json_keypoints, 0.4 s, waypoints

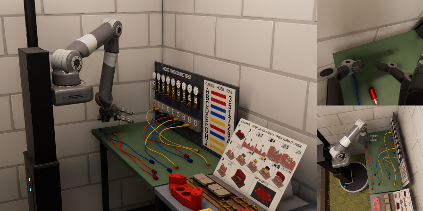R 437 388 74, 40 60 -70, 88 -47 10, 28, tips 0 -27 157, 30 125 157, 0 25 160, -30 125 157. Base. Camera -509 -1946 830, 47 85 -26, 88 -48 -1
{"arm": {"points": [389.5, 316.6, 157.5, 416.1, 399.4, 71.3, 458.4, 376.7, 76.1], "thumb": [0.0, -26.8, 157.5], "index": [30.3, 124.8, 156.9], "middle": [0.0, 24.8, 159.9], "ring": [-30.3, 125.1, 156.6]}, "base": [0.0, 0.0, 0.000]}

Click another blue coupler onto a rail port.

{"arm": {"points": [354.2, 316.1, 130.2, 357.4, 402.3, 43.3, 404.9, 392.2, 48.8], "thumb": [0.0, -26.7, 157.6], "index": [30.3, 124.8, 157.1], "middle": [0.0, 24.9, 159.8], "ring": [-30.3, 124.7, 156.7]}, "base": [0.2, 0.0, 0.000]}
